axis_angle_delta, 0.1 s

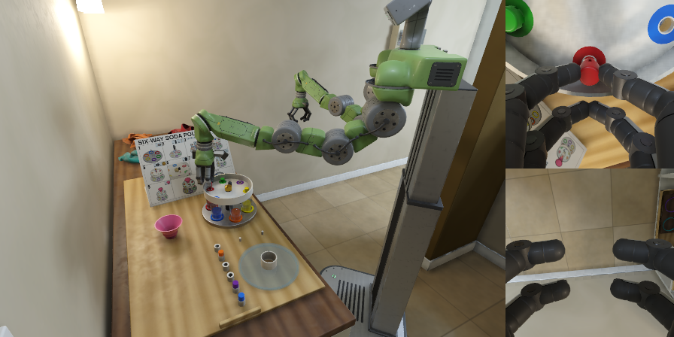R 495 -480 194, 0 0 -100, 75 66 0, 34, tips 19 -25 130, 18 25 130, -18 24 130, -18 -25 130. L 688 294 153, 5 2 -100, -29 96 1, 12, tips 19 13 146, 18 -14 146, -18 -5 146, -18 5 146. Base. Camera 139 1122 719, 34 -82 -46, -93 -38 -1

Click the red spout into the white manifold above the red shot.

right position: 0.1 0.0 0.0; gripper: 3.4; thumb: 0.0 -0.1 0.0; index: 0.0 0.1 0.0; middle: 0.0 0.0 0.0; ring: 0.0 0.0 0.0
left position: 0.1 0.0 -0.5; rotation: 0.06 0.98 -0.20 0.1; gripper: 0.0; thumb: 0.0 -1.4 -0.6; index: 0.0 2.1 -0.9; middle: 0.0 1.9 -1.0; ring: 0.0 -2.0 -1.1
base: 0.0 0.0 0.0
